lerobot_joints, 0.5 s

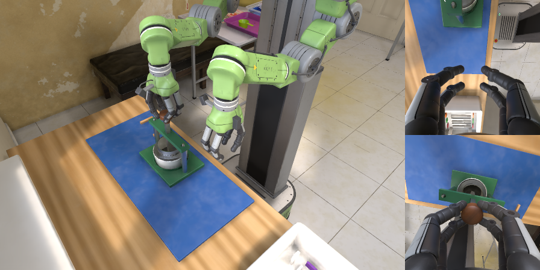R joints -25 -18 86 41 126 140 -131, 460 -17 224, 0 0 -100, 22 -98 0, 17, tips 19 -17 146, 18 16 146, -18 18 146, -18 -19 146. L joints 1 -38 85 67 63 -151 62, 419 201 214, 0 0 -100, -100 1 0, 30, tips 19 23 147, 18 -23 147, -18 -23 147, -18 23 146. Torso joints 791. Base. Camera 813 587 770, -47 -57 -68, -77 64 0
{"right_j1.pos": -25.5, "right_j2.pos": -17.9, "right_j3.pos": 86.4, "right_j4.pos": 40.7, "right_j5.pos": 125.8, "right_j6.pos": 140.3, "right_j7.pos": -131.3, "right_grip.pos": 14, "right_thumb_x.pos": 19.1, "right_thumb_y.pos": -17.0, "right_thumb_z.pos": 146.0, "right_index_x.pos": 18.4, "right_index_y.pos": 16.4, "right_index_z.pos": 145.7, "right_middle_x.pos": -18.4, "right_middle_y.pos": 18.0, "right_middle_z.pos": 146.3, "right_ring_x.pos": -18.4, "right_ring_y.pos": -19.3, "right_ring_z.pos": 146.0, "left_j1.pos": 0.6, "left_j2.pos": -37.9, "left_j3.pos": 84.6, "left_j4.pos": 67.3, "left_j5.pos": 63.1, "left_j6.pos": -151.3, "left_j7.pos": 62.0, "left_grip.pos": 24, "left_thumb_x.pos": 18.5, "left_thumb_y.pos": 23.0, "left_thumb_z.pos": 146.5, "left_index_x.pos": 18.4, "left_index_y.pos": -23.1, "left_index_z.pos": 146.6, "left_middle_x.pos": -18.4, "left_middle_y.pos": -22.7, "left_middle_z.pos": 146.8, "left_ring_x.pos": -18.4, "left_ring_y.pos": 23.0, "left_ring_z.pos": 146.4, "t1.pos": 791.1, "forward.pos": 0.0, "left.pos": 0.0, "turn_left.pos": 0.0}

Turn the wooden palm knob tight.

{"right_j1.pos": -25.4, "right_j2.pos": -13.9, "right_j3.pos": 75.5, "right_j4.pos": 52.3, "right_j5.pos": 117.8, "right_j6.pos": 150.5, "right_j7.pos": -76.5, "right_grip.pos": 2, "right_thumb_x.pos": 18.6, "right_thumb_y.pos": -7.0, "right_thumb_z.pos": 142.5, "right_index_x.pos": 18.4, "right_index_y.pos": 2.3, "right_index_z.pos": 140.5, "right_middle_x.pos": -18.4, "right_middle_y.pos": 1.3, "right_middle_z.pos": 140.0, "right_ring_x.pos": -18.4, "right_ring_y.pos": -3.8, "right_ring_z.pos": 140.7, "left_j1.pos": 0.6, "left_j2.pos": -37.9, "left_j3.pos": 84.6, "left_j4.pos": 67.3, "left_j5.pos": 63.1, "left_j6.pos": -151.3, "left_j7.pos": 62.0, "left_grip.pos": 24, "left_thumb_x.pos": 18.5, "left_thumb_y.pos": 23.3, "left_thumb_z.pos": 146.5, "left_index_x.pos": 18.4, "left_index_y.pos": -23.5, "left_index_z.pos": 146.5, "left_middle_x.pos": -18.4, "left_middle_y.pos": -22.8, "left_middle_z.pos": 146.7, "left_ring_x.pos": -18.4, "left_ring_y.pos": 23.1, "left_ring_z.pos": 146.4, "t1.pos": 791.1, "forward.pos": 0.2, "left.pos": 0.0, "turn_left.pos": 0.0}
